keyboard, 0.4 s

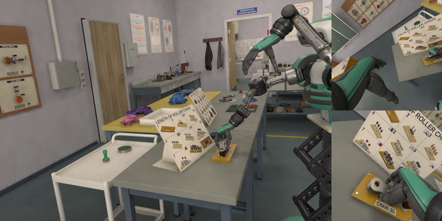R 268 522 1320, -5 100 -7, -91 -2 41, 18, tips 16 24 124, 15 69 126, 6 45 63, -10 43 56, -22 42 51. L 370 97 1015, 0 100 0, 99 0 -17, 96, tips 15 12 123, 21 -106 124, 4 -106 125, -13 -107 122, -28 -104 102. Base. Camera 584, -2 22 98, 100 9 0

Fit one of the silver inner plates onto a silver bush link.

R> d1 r43 w6 z7 thumb 0 -7 0 index 0 6 0 middle 0 -2 7 ring 0 0 4 little 0 -1 3
